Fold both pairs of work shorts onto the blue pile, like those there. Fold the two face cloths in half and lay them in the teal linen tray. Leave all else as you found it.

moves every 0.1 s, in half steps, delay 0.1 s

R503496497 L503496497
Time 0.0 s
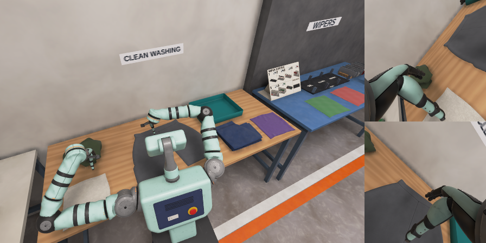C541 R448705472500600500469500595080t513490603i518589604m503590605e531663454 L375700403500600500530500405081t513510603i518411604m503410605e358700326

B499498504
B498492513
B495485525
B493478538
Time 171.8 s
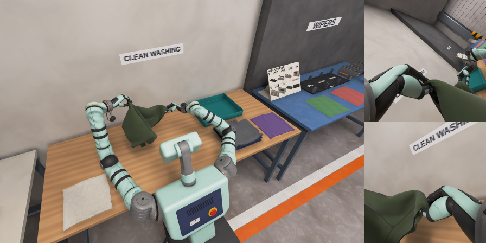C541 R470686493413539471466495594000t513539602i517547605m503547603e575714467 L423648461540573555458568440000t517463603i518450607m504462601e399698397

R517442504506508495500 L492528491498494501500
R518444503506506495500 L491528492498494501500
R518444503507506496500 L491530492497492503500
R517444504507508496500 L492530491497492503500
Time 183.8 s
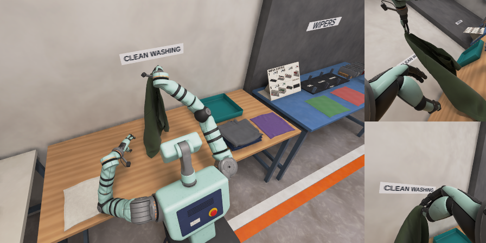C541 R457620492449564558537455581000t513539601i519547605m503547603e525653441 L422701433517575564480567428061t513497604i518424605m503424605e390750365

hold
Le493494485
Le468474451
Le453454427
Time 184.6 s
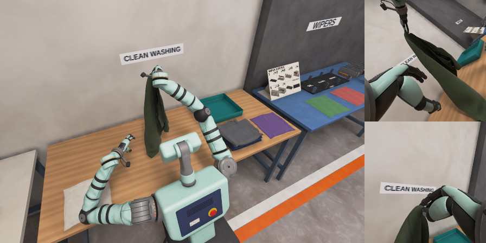C541 R456620492450564558537454581000t513539601i519547605m503547603e525653441 L422701432517575564480566428061t513497604i518424605m503424605e379735347

Le484412433
Le493408441
Le501404445
Le509402454
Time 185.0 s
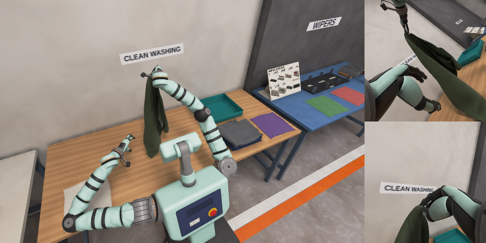C541 R456620492450564558537454581000t513539601i519547605m503547603e526653441 L422701433517575564480566428061t513497604i518424605m503424605e375715331

Le512424467
hold
hold
hold
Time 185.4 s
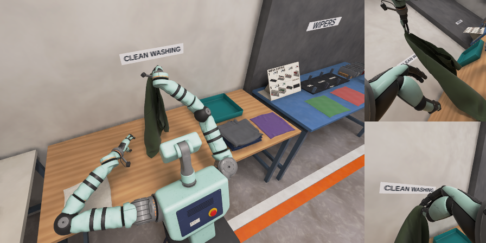C541 R457620492450564558537455581000t513539601i519547605m503547603e526653441 L422701433517575564480567428061t513497604i518424605m503424605e378699323

hold
hold
hold
hold
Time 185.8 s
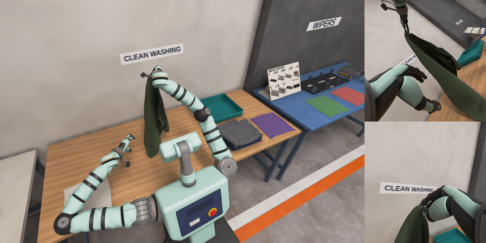C541 R456620492450564558537454581000t513539601i519547605m503547603e526653441 L422701433517575564480567428061t513497604i518424605m503424605e378699323

hold
hold
L512498505500494487500
L523498515500488474500t500499500i500501500m500501500
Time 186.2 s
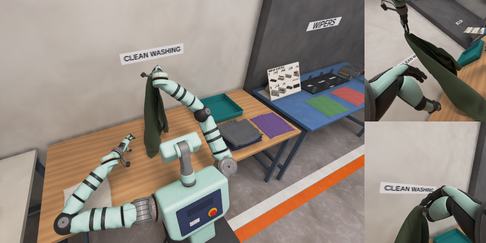C541 R456620492450564558537455581000t513539601i519547605m503547603e526653441 L422701433518574564482567428061t513497604i518424605m503424605e378699323

L528496518499486470500
L528496518499486470500
L527496520499486470500i500501500m500501500
L527496517499486470500t500499500i500501500m500501500
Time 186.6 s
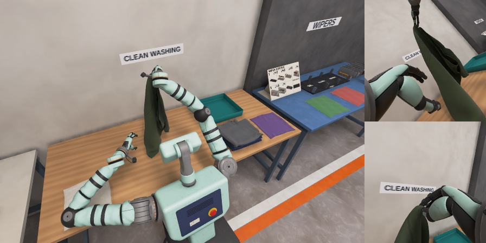C541 R456620492450564558537455581000t513539601i519547605m503547603e526653441 L428701437528570566505568426059t513497604i518425605m503424605e375709334

L527496517499486470500
L528496518499488470500t500498500
L527496520499488470500t500499500i500501500m500501500
L525498518499486470500t500499500
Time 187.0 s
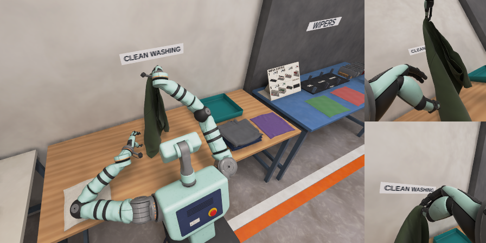C541 R456620492450564558537455581000t513539601i519547605m503547603e526653441 L434700443538562569531562428057t513495604i518426605m503425605e376720350

L527496517499486470500i500501500m500501500
L530496517499486470500t500499500
L528496518499486470500i500501500m500501500
L528498518499486470500t500498500i500502500m500502500
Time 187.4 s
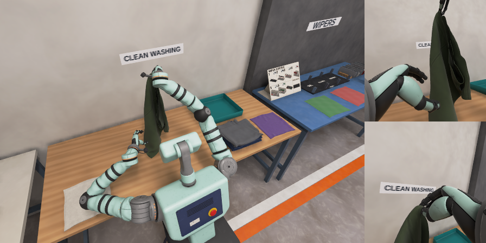C541 R456620492450564558537455581000t513539601i519547605m503547603e526653441 L439700447543554572549553431056t513495604i518426605m503426605e378724360

L527498517499486470500
L527496517499486470500
L528496518499486470500m500501500
L528498518499486470500
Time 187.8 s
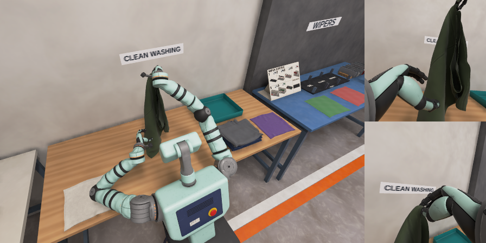C541 R456620492450564558537455581000t513539601i519547605m503547603e526653441 L444699451547544576567538437053t513493604i517428605m503428605e384730372

L528498518499486470500t500499500i500501500m500501500
L528496518499486470500e552534553
L530498517499486470500t500495500i500503500m500502500e567548553
L530498517499486470500t500499500i500501500m501500500e578552550
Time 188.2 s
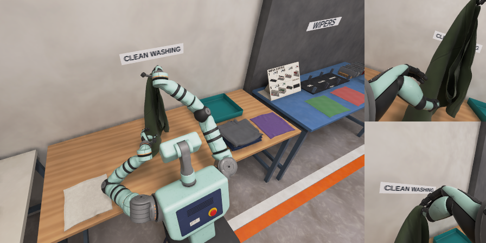C541 R456620492450564558537455581000t513539601i519547605m503547603e526653441 L450699456548534581581520444051t513493604i517429605m503429605e394735385

L527496517499486470500i500501500m500501500e582550546
L526496515498486473500e580544538
L518498509500492484500e551526521
hold
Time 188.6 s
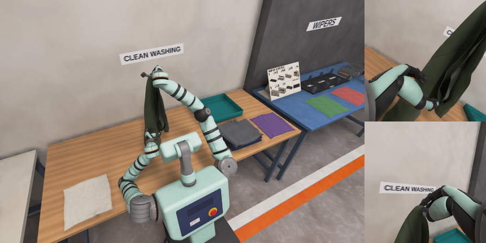C541 R457620492450564558537455581000t513539601i519547605m503547603e526653441 L455699460546525585588501452049t513491604i517430605m503430605e412746395

hold
L500496497500500500500
hold
hold
hold
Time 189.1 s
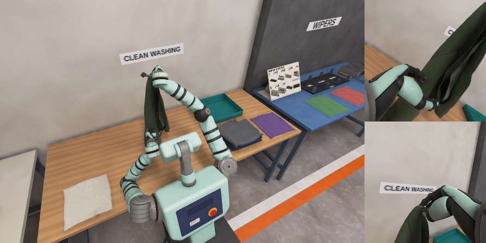C541 R457620492450564558537455581000t513539601i519547605m503547603e525653441 L455699460546525585588500453049t513491604i517430605m503430605e414747396

L502496496
hold
hold
hold
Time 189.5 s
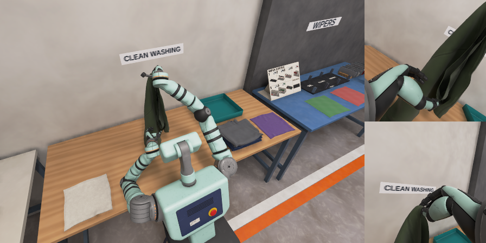C541 R457620492450564558537455581000t513539601i519547605m503547603e526653441 L455699460546525585588500453049t513491604i517430605m503430605e414747396

hold
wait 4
L508496506495504504500e510502502
L514498514489510506500e525504511
L516498516488512507500e530506514
